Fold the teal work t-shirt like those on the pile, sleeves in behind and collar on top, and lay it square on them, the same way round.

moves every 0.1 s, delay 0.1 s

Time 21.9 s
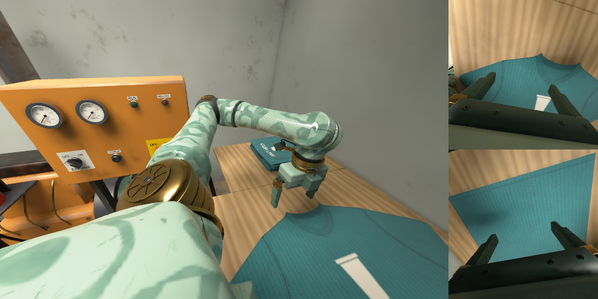C532 R617591210500600501404501471110e586524144 L547591326500600500596500529110e485536363 E573532

E417521
E387528
E364534
E350537
E346538
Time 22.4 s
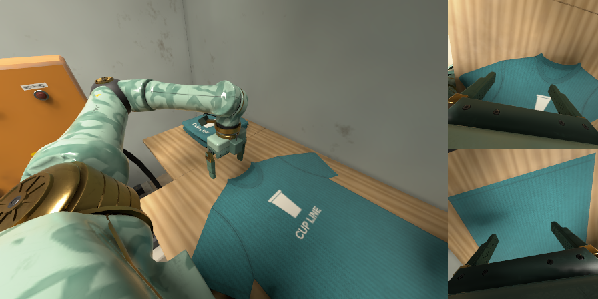C541 R607588280500600501437501422110e619521208 L484588336500600500562500578110e412533332 E539541

E352537
E367534
E390528
E421520
E454511
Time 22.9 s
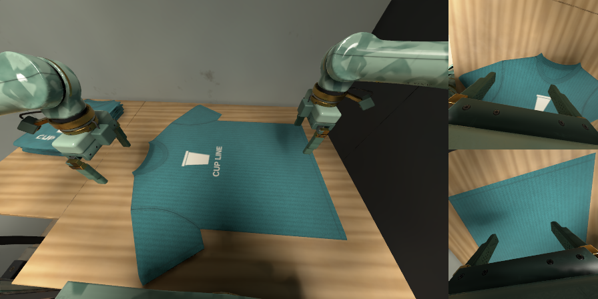C550 R555584336499600501497501400110e608518287 L423584306500600500502500600110e368530259 E501550

hold
hold
hold
hold
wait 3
R501500500 L501499500 B499501500
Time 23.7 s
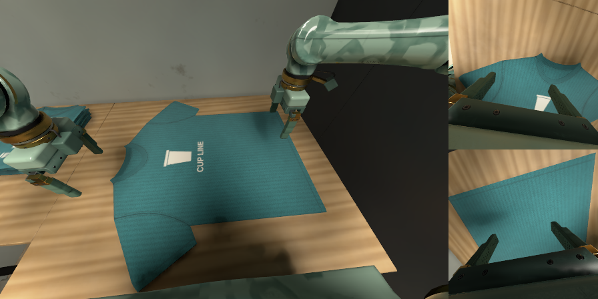C552 R543584342499600500509501400110e601518299 L415584298500600500491500600110e366530244 E495552

R503500501 L503499502 B498503500
R504499503e500497499 L504500503 B497504500
R505499504 L505500504 B496506500
R507499505 L507499505 B496508500
R508500506 L508499506 B495509500
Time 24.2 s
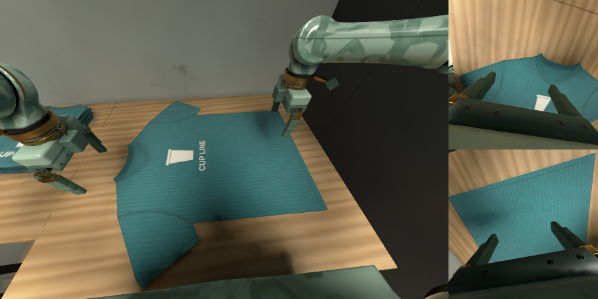C552 R545584344499600500509500400110e602517299 L417584300500600500491500600110e367529247 E495552

R509499508 L510500507 B493510500
R511499507 L511500507 B492511500
R511499507 L511499508 B492512500
R511500509 L511499509 B492512500
R512500510 L511500509 B492513500
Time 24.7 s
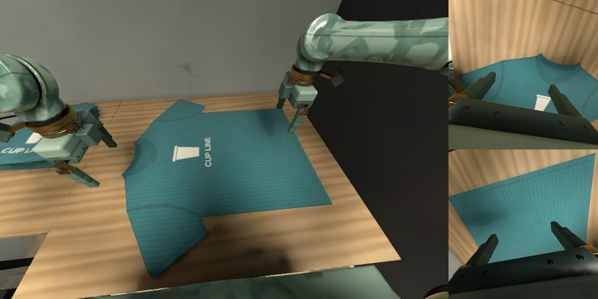C552 R551584349499600500509500400110e603519298 L424584305500600500491500600110e370527255 E495552

R513500509 L512500509 B492513499
R512499509 L512499509 B491513499
R512499509 L512499509 B491513500
R511499508 L511499508 B492512500
R510500508 L511500508 B493512500
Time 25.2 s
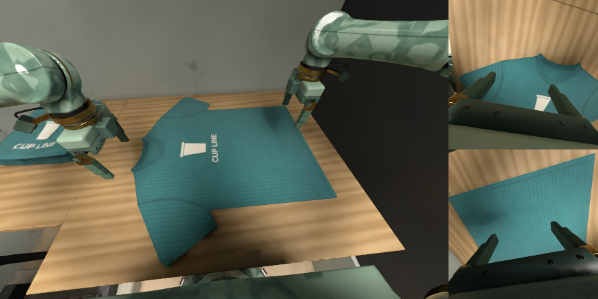C552 R557584354499600500509500400110e605521299 L429584309500600500491500600110e374526262 E495552

R510500508 L510500508 B493511500
R509499507 L508499506 B493509500
R508499505 L508499505 B494508500
R507499504 L507499504 B496507500
R505500504 L505500504 B497506500
